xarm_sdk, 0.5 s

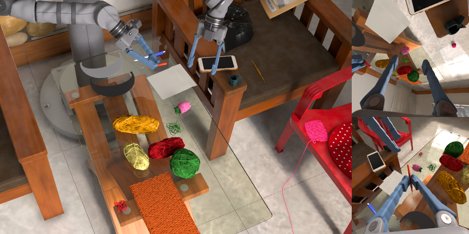R 481 49 157, 66 42 -63, 60 -79 10, 4. L 592 184 167, 21 -35 -91, 82 58 -3, 72. Camera 1523 -622 1465, -48 37 -80, 56 83 4
right.set_servo_cartesian([481.4, 49.1, 157.3, 171.2, -50.6, 44.0])
right.set_gripper_position(30)
left.set_servo_cartesian([591.9, 183.9, 166.8, -178.0, 24.3, 126.1])
left.set_gripper_position(496)

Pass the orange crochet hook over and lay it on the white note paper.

right.set_servo_cartesian([486.3, 109.1, 78.0, 178.4, -25.8, 40.7])
right.set_gripper_position(0)
left.set_servo_cartesian([611.4, 219.9, 128.0, -179.9, 23.8, 123.9])
